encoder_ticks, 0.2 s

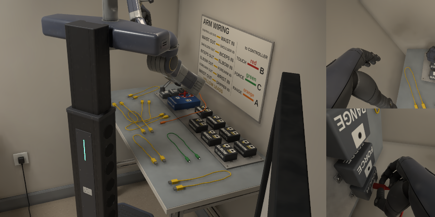R joints 6 56 -76 50 -1 -41 8, 714 -48 853, 59 -50 -64, 65 76 0, 1, tips 16 35 106, 19 57 109, 7 45 63, -10 43 55, -22 42 51. L joints -41 95 52 81 -65 -98 -32, 574 160 1214, 0 0 -100, -100 0 0, 96, tips 15 12 123, 21 -106 124, 4 -106 125, -13 -107 122, -28 -104 102. Torso joints 602. Base. Camera -1089 -806 1637, 81 40 -43, 46 -89 3
2113,2683,1184,2614,2032,1583,2141,1,16,35,106,19,57,109,7,45,63,-10,43,55,-22,42,51,1586,3129,2640,2972,1304,931,1682,96,15,12,123,21,-106,124,4,-106,125,-13,-107,122,-28,-104,102,602,0,0,2048

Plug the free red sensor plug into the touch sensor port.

2110,2678,1182,2605,2030,1588,2146,0,20,54,95,23,37,95,7,45,63,-11,43,56,-22,42,51,1587,3129,2641,2969,1304,931,1683,96,15,12,123,21,-106,124,4,-106,125,-13,-107,122,-28,-104,102,601,0,0,2048
